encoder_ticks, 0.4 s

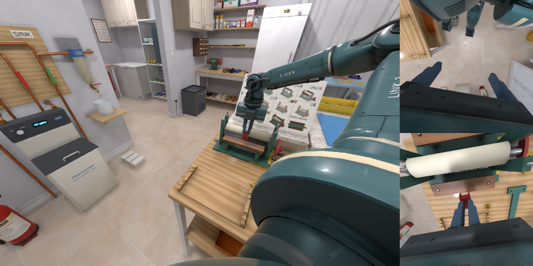R joints -4 124 -19 98 -57 66 59, 355 -526 182, 0 0 -100, -89 -45 0, 9. L joints 153 38 -101 113 -34 98 -106, 260 124 419, 0 0 -100, 0 100 0, 110. Torso joints 384. Base. Head -39 34. Camera 98 -55 510, 64 -51 -57, -62 -78 0
2002,3457,1829,3165,1404,2797,2722,9,3793,2480,897,3332,1666,3166,843,110,384,0,0,2048,1609,2440

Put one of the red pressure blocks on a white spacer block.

1740,3506,2078,2885,1498,2910,2667,0,3792,2480,897,3332,1666,3166,842,110,384,0,0,2048,1609,2440
